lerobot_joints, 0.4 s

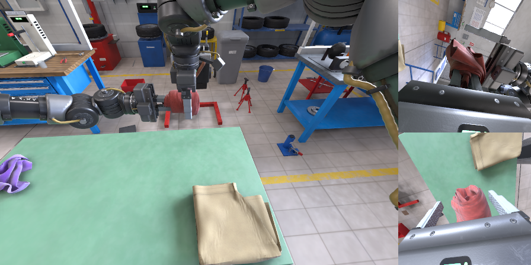R joints 134 -13 -128 72 -55 55 88, 543 33 1227, 0 0 -100, -100 0 0, 107. L joints 105 43 -128 107 31 29 -171, 526 64 1241, 0 -100 0, 11 0 99, 14. Torso joints 809. Base. Head 0 45. Camera 132 1 1507, 71 0 -71, 0 -100 0
{"right_j1.pos": 133.8, "right_j2.pos": -13.4, "right_j3.pos": -128.4, "right_j4.pos": 71.6, "right_j5.pos": -54.7, "right_j6.pos": 55.2, "right_j7.pos": 87.6, "right_grip.pos": 97, "left_j1.pos": 105.0, "left_j2.pos": 42.8, "left_j3.pos": -127.8, "left_j4.pos": 107.0, "left_j5.pos": 30.6, "left_j6.pos": 28.5, "left_j7.pos": -170.9, "left_grip.pos": 13, "t1.pos": 808.9, "forward.pos": 0.0, "left.pos": 0.0, "turn_left.pos": 0.0, "pan.pos": 0.0, "tilt.pos": 45.0}

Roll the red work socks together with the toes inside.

{"right_j1.pos": 133.9, "right_j2.pos": -12.7, "right_j3.pos": -127.2, "right_j4.pos": 73.2, "right_j5.pos": -54.9, "right_j6.pos": 54.1, "right_j7.pos": 88.5, "right_grip.pos": 95, "left_j1.pos": 104.9, "left_j2.pos": 42.9, "left_j3.pos": -127.8, "left_j4.pos": 107.0, "left_j5.pos": 30.6, "left_j6.pos": 28.6, "left_j7.pos": -170.9, "left_grip.pos": 13, "t1.pos": 808.9, "forward.pos": 0.0, "left.pos": 0.0, "turn_left.pos": 0.0, "pan.pos": 0.0, "tilt.pos": 45.0}
